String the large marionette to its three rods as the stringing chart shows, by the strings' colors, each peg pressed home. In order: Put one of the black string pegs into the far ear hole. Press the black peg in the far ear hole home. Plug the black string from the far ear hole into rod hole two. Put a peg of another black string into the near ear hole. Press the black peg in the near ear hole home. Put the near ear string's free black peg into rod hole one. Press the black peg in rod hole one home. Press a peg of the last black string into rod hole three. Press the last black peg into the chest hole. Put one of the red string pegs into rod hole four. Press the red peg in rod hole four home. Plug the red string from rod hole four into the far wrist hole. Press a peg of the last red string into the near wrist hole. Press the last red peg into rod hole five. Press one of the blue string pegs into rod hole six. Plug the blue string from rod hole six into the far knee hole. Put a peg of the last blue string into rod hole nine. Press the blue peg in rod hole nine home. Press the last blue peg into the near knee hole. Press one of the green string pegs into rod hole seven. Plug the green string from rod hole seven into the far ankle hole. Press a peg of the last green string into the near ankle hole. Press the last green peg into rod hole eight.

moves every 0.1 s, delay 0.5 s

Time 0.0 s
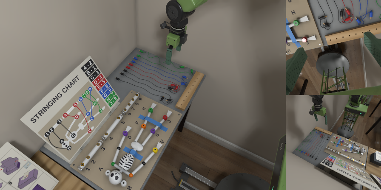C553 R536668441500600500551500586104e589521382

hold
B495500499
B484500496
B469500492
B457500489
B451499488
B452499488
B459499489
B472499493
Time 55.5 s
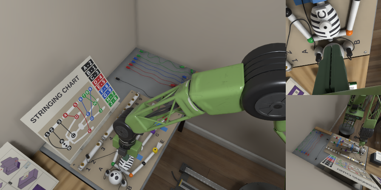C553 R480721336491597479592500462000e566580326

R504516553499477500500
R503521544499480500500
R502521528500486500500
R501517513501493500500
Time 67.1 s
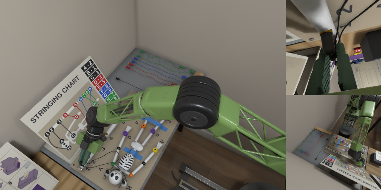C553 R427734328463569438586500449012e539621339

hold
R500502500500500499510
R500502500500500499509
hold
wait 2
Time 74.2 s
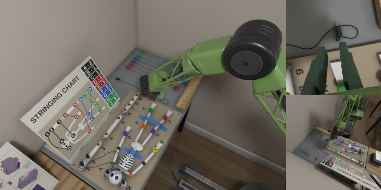C553 R524733429524587544587500451021e572590361

hold
R500506500
R500512500
R500515501
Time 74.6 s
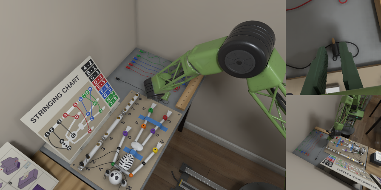C553 R528738432526585546587500451021e571593364

R500513500
R500510500501500500500
R500506500
R500503500
hold
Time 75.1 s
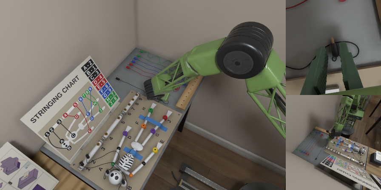C553 R528741432526585546587500451021e570596365

hold
R500501500500500500479
hold
hold
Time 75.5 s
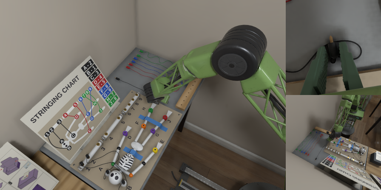C553 R528745432526584547587500451021e568598366

hold
hold
hold
hold
hold
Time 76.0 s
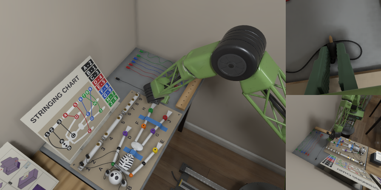C553 R528745432526584547587500451013e568598366

R500493497498500501500
R499485492497501502500
R498477480494503504500
R495473467489504506500
R493470455486506508500
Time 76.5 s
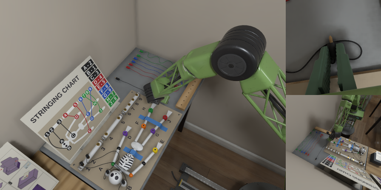C553 R528745432526584547587500451012e568598366

R490471447484507510500
R485472444483507511500
R482473444483507512500
R477474445483507512500
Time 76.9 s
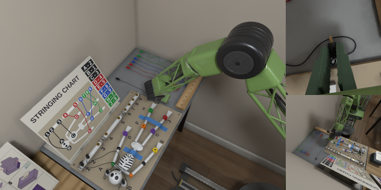C553 R527738426523589540586500449012e573589361

R472474447483507513500
R466474451483507514500
R460474454484507515500
R453475459484507515500
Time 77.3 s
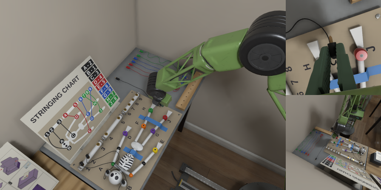C553 R522725403512598517580500441012e582576352

R449477464485507515500
R444480470485507515500
R441483473486507516500
R438490478487507516500
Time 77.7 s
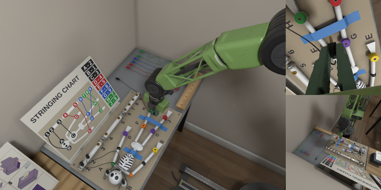C553 R509714381493600493574500432012e586570345

R437496481487507516500
R438507485488507516500
R441517487488507517500
R447526490489507516500
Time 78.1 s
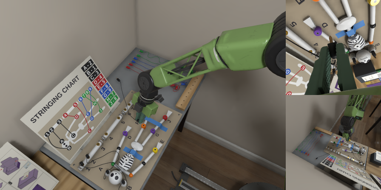C553 R487704366471592474566500425012e582571342

R455533493491507515500
R464538495492506514500
R472539497494505512500
R482532499496503508500
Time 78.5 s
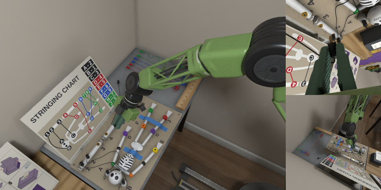C553 R460704358448577462558500419012e571583344

R492521499497502505500
R498510500
hold
hold
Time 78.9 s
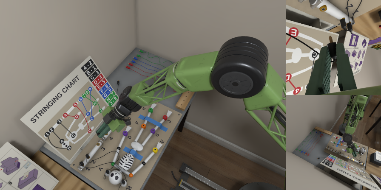C553 R442718354431559459551500414012e557599348

hold
hold
hold
hold
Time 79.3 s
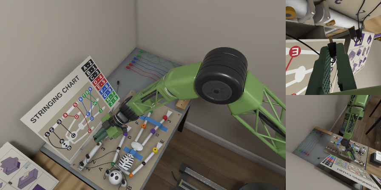C553 R439726354426553458549500413012e554605350

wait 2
R502505499
R504509498
R503510498
R501508498
R500509499
R500509500
R500508500
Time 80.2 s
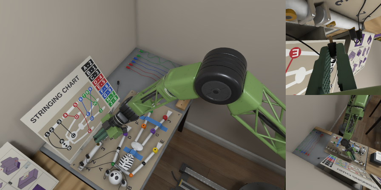C553 R439728354426553458549500413012e553605350

R500510500
R499510500
R499511500
hold
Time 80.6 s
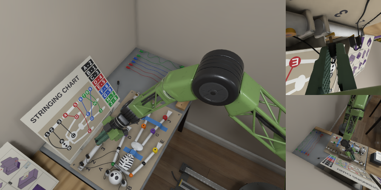C553 R440731353426553458549500413012e552607350

hold
R499504500
R500501500
hold
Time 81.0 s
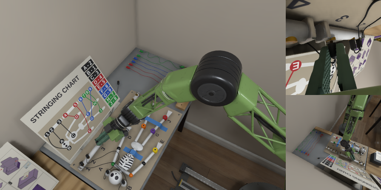C553 R440733353426552458549500413012e551609351

hold
R500501500500500500510
R500501500500500500509
hold
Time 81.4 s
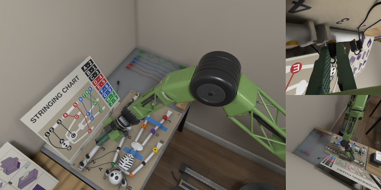C553 R440733353426553458549500413012e551608350

hold
hold
hold
R505495504501499499507
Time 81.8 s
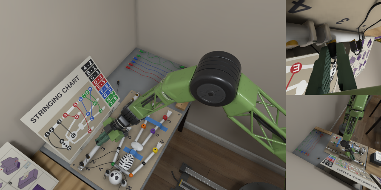C553 R440733353426553458549500413021e551609350

R512490508501498498500
R521484515503494495500
R526483521505490491500
R526482524507488490500
R522487523509487489500
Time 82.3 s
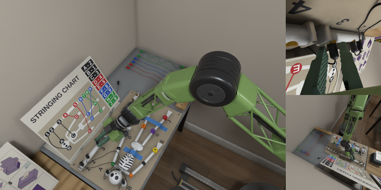C553 R441733354427554458550500413023e552608351

R519490523510486489500
R518490525511485489500
R517491528512484488500
R517491533514483488500
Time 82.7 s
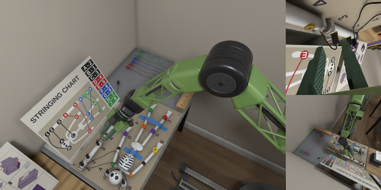C553 R451725362438564454560500420028e560600355

R517490537515482488500
R518487542517482489500
R517485548518481490500
R516483554518481492500
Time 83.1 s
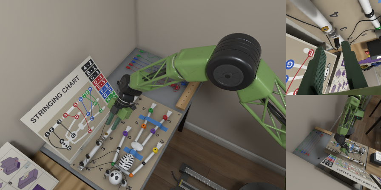C553 R459721373461580454576501436028e563598358

R514487558519481493500
R510491561520481494500
R504497562520481496500
R498508561520480497500
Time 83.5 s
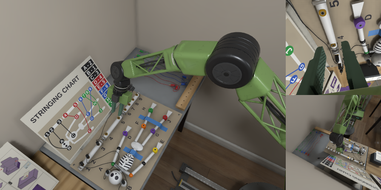C553 R467715391485594469591500459028e563600361

R494515558521480499500
R489521555522480501500
R486525552522480502500
R482530549521480503500
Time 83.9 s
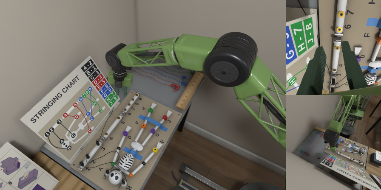C553 R471711418499600495599501486028e563604365

R481533545520480505500
R482533539519481507500
R484532532517484507500
R488527520511488505500
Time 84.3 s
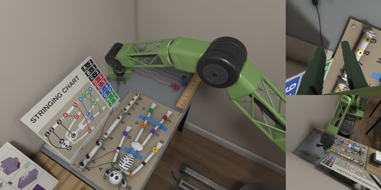C553 R467718443496597525599500516028e559612370

R493520509506492503500
R497510503503497502500
hold
hold
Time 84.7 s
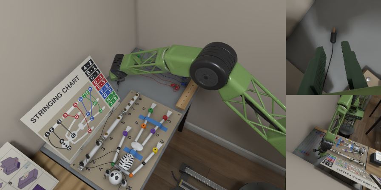C553 R459732460478585547591500541028e557621375

hold
R500506500501499500500
R500511500501499501500
R500515500
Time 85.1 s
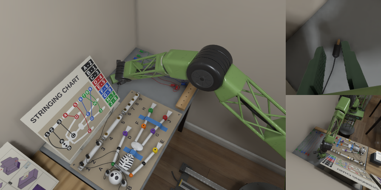C553 R457737463473582550588500547028e556624376

R500513500
R500510500
R500506500
R500503500
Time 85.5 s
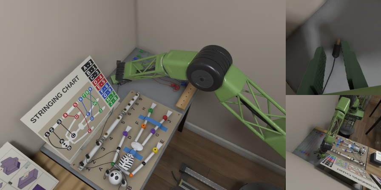C553 R457740463472581551588500548028e555625377

hold
hold
R500500500501501500472
hold
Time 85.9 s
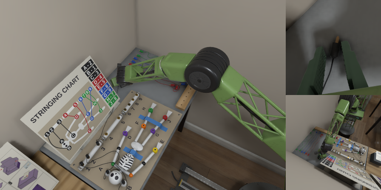C553 R458744463472581551588500548028e555627377

R500500500500500500500
hold
hold
hold
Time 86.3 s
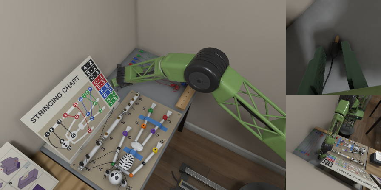C553 R458744463472581552588500548028e554627377

hold
hold
R501493498499500499500
R503484494497502498500
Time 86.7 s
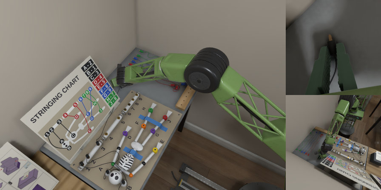C553 R458744463472581552588500548012e554627377

R508472483493505497500
R514466471489507495500
R518462459485508493500
R520464451482510492500
R521467445480511492500
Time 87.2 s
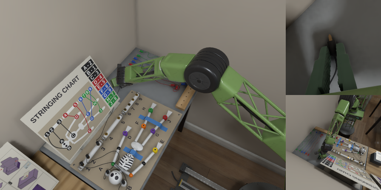C553 R458742462473582551588500547012e555625376

R521469442479511493500
R520473440479511494500
R519478437478512495500
R516484434477512496500
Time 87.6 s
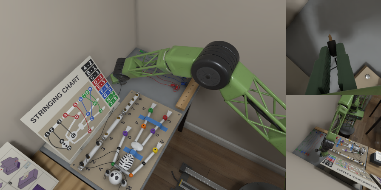C553 R464727448484591538593500537012e559611369

R514489432476512496500
R512496431476512497500
R509501431477512499500
R506506432477512500500
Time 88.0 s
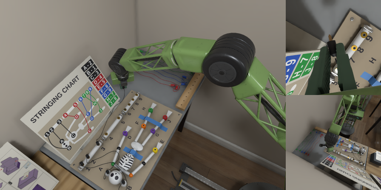C553 R473715423497599511598501521012e564599362

R503510432477512500500
R500512433478511501500
R499511433479511503500
R497510435480512504500
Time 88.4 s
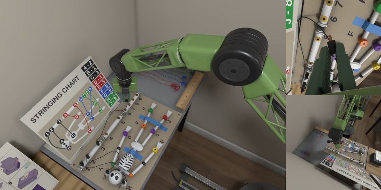C553 R479711394500597478600501503012e567593357

R495510436480511504500
R494511440481510505500
R494512449483510505500
R496512467487507504500
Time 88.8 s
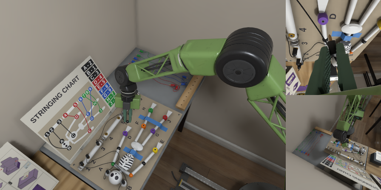C553 R480715365493585448599500486012e566592353

R497513482492504502500
R499509493
R500503498
hold
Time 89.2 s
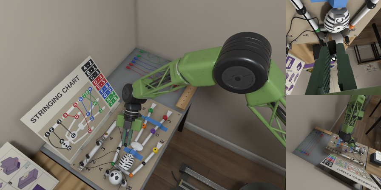C553 R478719338477567429595500470012e563593348

hold
hold
hold
hold
